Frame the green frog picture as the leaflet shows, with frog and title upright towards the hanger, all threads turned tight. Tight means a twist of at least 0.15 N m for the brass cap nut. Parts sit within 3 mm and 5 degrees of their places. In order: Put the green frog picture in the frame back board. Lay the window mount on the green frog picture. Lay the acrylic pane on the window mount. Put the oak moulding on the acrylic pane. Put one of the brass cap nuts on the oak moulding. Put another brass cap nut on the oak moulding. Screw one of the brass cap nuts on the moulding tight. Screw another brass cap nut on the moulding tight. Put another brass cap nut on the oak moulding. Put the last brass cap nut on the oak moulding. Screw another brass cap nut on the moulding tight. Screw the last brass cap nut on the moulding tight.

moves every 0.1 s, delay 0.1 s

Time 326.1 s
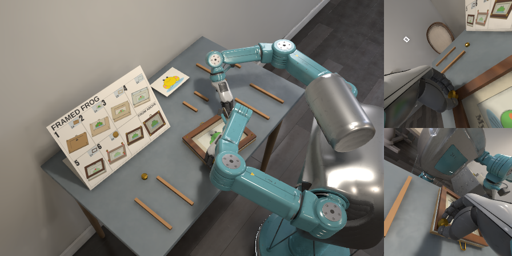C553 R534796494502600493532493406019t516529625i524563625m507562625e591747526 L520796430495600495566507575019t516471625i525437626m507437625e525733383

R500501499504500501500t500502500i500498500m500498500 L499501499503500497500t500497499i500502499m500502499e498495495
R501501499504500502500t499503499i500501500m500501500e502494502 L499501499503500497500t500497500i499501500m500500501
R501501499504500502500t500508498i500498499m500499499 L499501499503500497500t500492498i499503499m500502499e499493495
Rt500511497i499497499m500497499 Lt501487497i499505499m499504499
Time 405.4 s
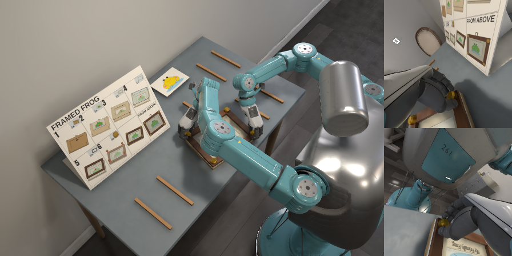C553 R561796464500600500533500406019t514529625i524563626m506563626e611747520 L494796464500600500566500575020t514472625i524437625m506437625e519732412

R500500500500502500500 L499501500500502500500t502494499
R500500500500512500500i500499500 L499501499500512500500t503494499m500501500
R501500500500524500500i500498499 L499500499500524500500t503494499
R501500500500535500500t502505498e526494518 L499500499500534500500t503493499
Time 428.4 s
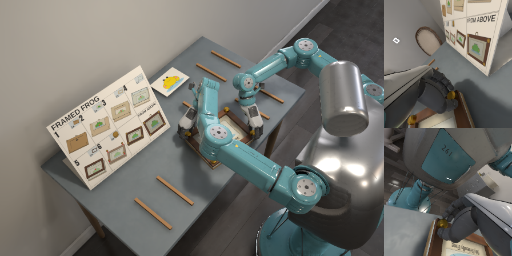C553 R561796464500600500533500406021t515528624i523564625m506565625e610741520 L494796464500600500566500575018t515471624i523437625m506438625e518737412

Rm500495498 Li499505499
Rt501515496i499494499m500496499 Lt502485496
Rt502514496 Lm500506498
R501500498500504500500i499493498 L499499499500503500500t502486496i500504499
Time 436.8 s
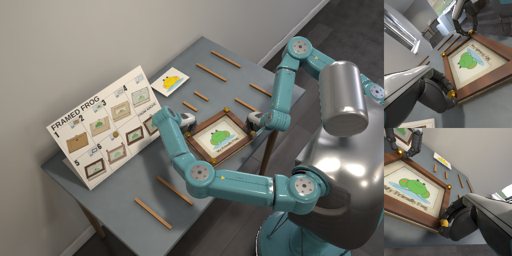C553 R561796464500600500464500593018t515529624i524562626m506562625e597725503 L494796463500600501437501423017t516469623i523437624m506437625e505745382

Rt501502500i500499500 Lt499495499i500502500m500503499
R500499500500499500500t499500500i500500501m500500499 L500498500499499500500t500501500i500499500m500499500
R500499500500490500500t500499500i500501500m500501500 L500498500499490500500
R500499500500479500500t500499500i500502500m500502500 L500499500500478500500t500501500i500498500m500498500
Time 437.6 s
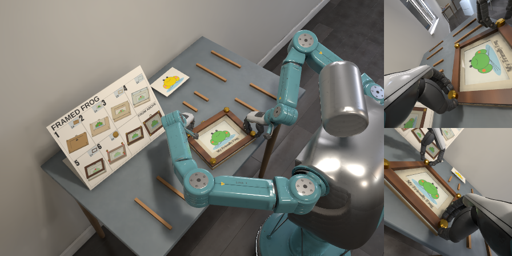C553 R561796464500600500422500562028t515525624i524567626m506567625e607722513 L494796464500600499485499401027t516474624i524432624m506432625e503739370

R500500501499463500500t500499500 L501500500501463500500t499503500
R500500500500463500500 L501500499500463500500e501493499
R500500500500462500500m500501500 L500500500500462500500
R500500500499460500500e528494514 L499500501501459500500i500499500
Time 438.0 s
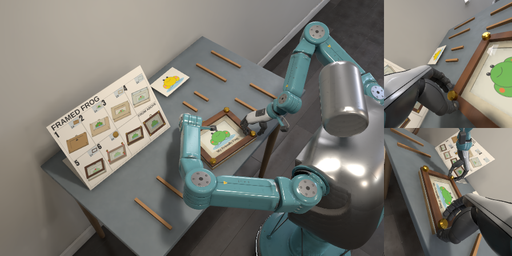C553 R561796464500600501401500510034t515522624i524572626m506571625e620721523 L495796463500600499540499408033t515477624i524429625m506429625e504734370

R501501501499459499500 L499499501501458500500
R500500500499464500500 L499499500501464500500
R499500500499472500500e504480494 L499500500500471500500e500501511
R499500501500475500500 L500500500500474500500
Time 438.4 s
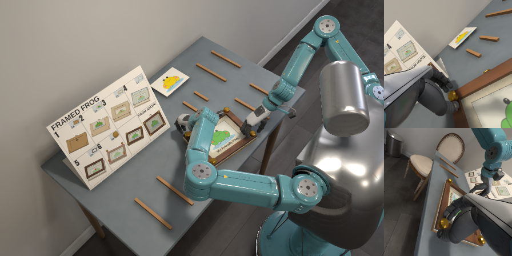C553 R561796464500600500410500456034t515523624i524572626m506572625e626715524 L494796463500600501582500443034t515478624i524429625m506429625e504734378

R499499501500475500500e501502501 L500500501499474501500
R499499500500475500500e502530513 L500499501499474501500
R500501500500474500500e502544516 L501500500500474500500e506498524
R500501500500471500500 L500501500500472500500
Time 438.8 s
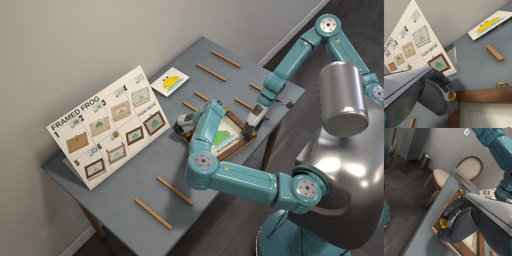C553 R561796464500600500436501423034t515523624i524572626m506572625e626724527 L494796464500600501599500484034t515478624i524429625m506429625e506734388

R501500500500464500500 L500500500500465500500e511498532
R501500500500458500500 L500501500500459500500
R500500500499456500500 L499500501500457500500e516503538
R499500499500457500500t500503500i500495499m500497500 L501500500499458500500t500498500i500504500m500503500e518501535
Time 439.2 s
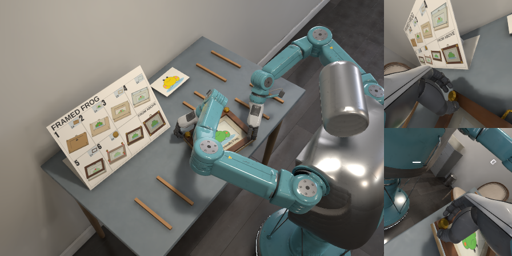C553 R561796464500600500482500402034t515523624i524572626m506572625e619737526 L494796464500600501594500534034t515478624i524429625m506429625e512735402

R500500499500462500500t500505500i500493499m500496500 L501499500499463500500t500496500i500505500m500504500e518500530
R500500500500470500500i500494500m500496500 L500499500500471500500i500505500m500504500
R500501500501484500500t500504500i500496500m500496500 L500501500500485500500t500496500i500505500m500504500
R500502500t500504500i500497500m500496500 L500502500500496500500i500504500m500504500
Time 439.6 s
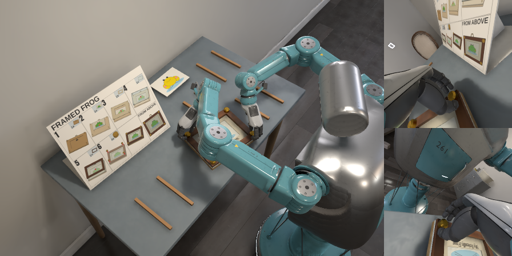C553 R561796464500600499532499405024t515527624i524565625m506567625e610740520 L494796464500600500566500575026t515474624i524434625m506433625e518736412

Rt501500500i499500500m500500501 Lt500497500m500504500
R500501500500503500500t501505499i499498500m500499500 L500500500500503501500t500501500m500499500
R500500500500514500500t501511497i499495499m500496498 L500501500500514500500t500496499i499503499m500501499
R500500500500525500500t501515496i499493498m500494497e520493514 L499500500500525500500t501490497i499505498m500504498
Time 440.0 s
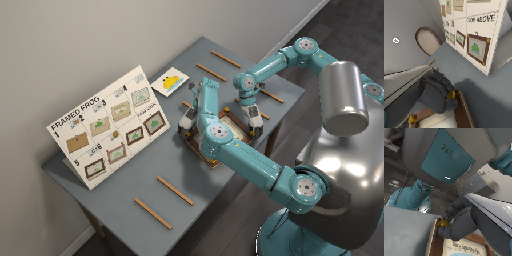C553 R561796464501600500529500404020t515529624i524564625m506565625e612740521 L494796464500600500569500573022t515473624i524437626m506436625e517735410

R500500500500535501500t501511497i499494498m500496498 L500500499500535500500t501486496i499507498m500506498
R500500500500542500500t502512497i499493498m499495498 L500500499500542500500e484488467
R500499500500544500500t502513496i499492498m499494498 L499499499500544500500i499507498m500505498
R499499500500543500500t502514496e522469507 L499499499500543500500t500487497
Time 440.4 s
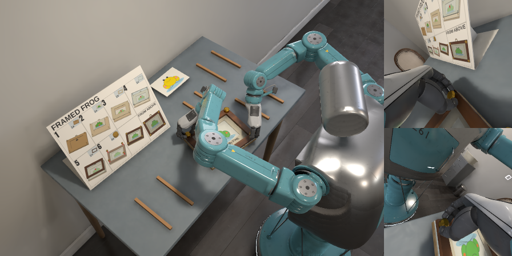C553 R561796464501600501474501403018t515531624i524563625m506564624e623734527 L494796464500600500597500526017t516470623i524438625m506438624e510731397

R499500499499537501500e512461498 L499499499500536500500t499487497
R499499500499530501500t502513496 L499499499500530500500
R499499500500527500500e498459485 L499500500500528500500
R500500500500526499500t502510497i499493498m500496499 L499500500500526500500
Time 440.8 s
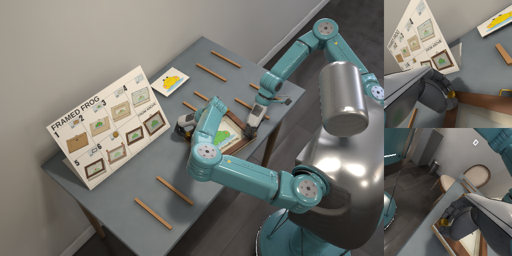C553 R561796464500600501426500432017t515531624i524563625m506563624e626717524 L494796464500600500595500469017t516470624i524439625m506438624e506730385

R500500499499525500500t501508498i499494498m500498499 L499499499500524500500
R500500500499524500500t501507498i499495498e499502500 L499500500500524500500t499489497i499506499m500504499e497498481
R500500500500526500500 L499500500500526499500t498489497
R499500500500534500500t502508498i498494498 L499500499500534499500
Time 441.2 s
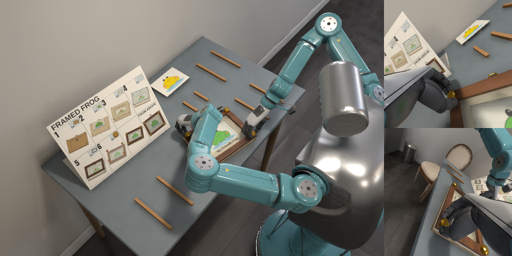C553 R561796464501600500407501464018t515531624i524563625m506564625e625715523 L495796464500600500577500437017t516470624i524438625m506437625e505730377

R499499500500541500500t502511497i498493498m500495498e482514496 L499500499500540499500t499491497i499505498
R499499500500541500500t502513497i498492498m500494499 L499500499500540499500t499492498i499504498
R499499501500539501500t502514496m500494498e472502482 L499500499500538500500t499494499m500503499
R499499501500538501500i499492498 L499500500501537500500m500504499
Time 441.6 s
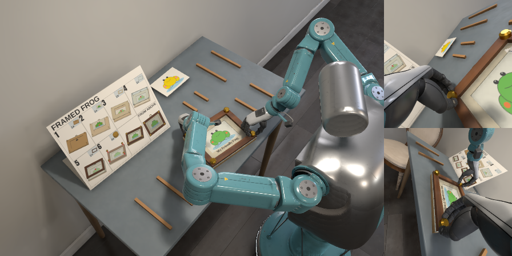C553 R561796464500600499403500522018t515530624i524563625m506563625e616719520 L495796463500600499529499404017t515470624i524438625m506437625e504732370

R499500501501537500500t502512497m500496499 L498500500501537500500t499492498i499506499m500505498
R500500500501538499500t501511497i499493498m500497499e470500473 L498500500500539500500i500505499e499525508
R500500500500541500500t501510497i499494498 L499500500500542499500
R500500501500541500500t502509498i499495499m500498499 L499500500500541499500t499493498i499504499m500503499
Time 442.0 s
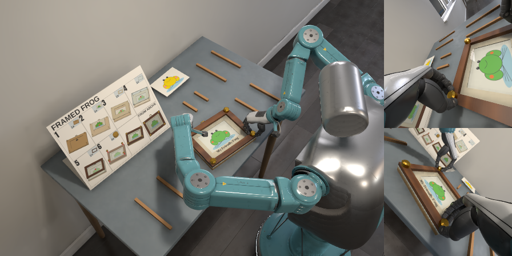C553 R561796464500600500425500567018t514530624i524562625m506564625e603721509 L494796463499600499479499402017t516470624i524438625m506437625e504742373

R501500501500536500500t503507498e480505477 L500500501500536499500t498494498
R500500500501527500500 L500500501500527499500t498495499
R500500500501514500500t504506498i498496498 L500500501500514500500i500503499
Rt504506499m500499500 L500500500500504500500
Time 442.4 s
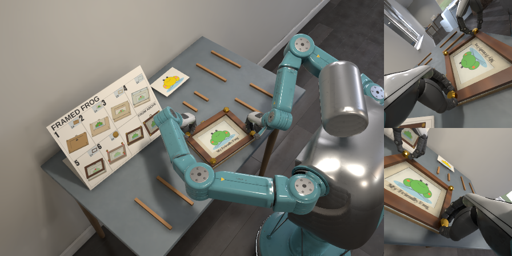C553 R561796464500600500464500593018t513530624i524562626m506564625e597723502 L494796463500600500437500422018t516471624i524438626m506437625e505745382

Lt498494498m500502499
Rt504509498i499494498m500497499 L500500500t498495498
Rt502506499i499496499m500498499 Lt498497499i499502499m500501499
R500499501t500501500i500499500m500499500 Lt500499500i500501500m500501500
Rt500499500i500501500m500501500 L500499501t500501500i500499500m500499500
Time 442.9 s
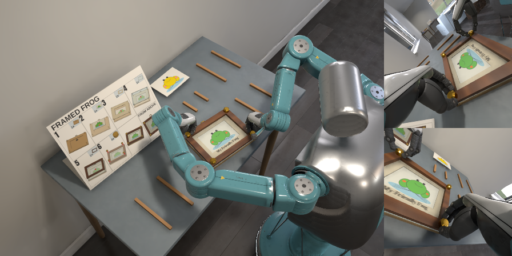C553 R561796464500600500465500594018t514530624i524563625m506564625e597722502 L494796463500600500437500423018t516471624i524438625m506437624e505746383

Rt500498500i500502500m500502500 Lt500502500i500498500m500498500
R500499500t500498500i500502500m500503500 L500499500t500502500i500498500m500498500
R500498500500499500500t500498500i500503500m500503500 L500498500t500502500i500497500m500497500
R500497500t501495500i500506500m500505500 L500496500500499500500t499505500i500493500m500494500
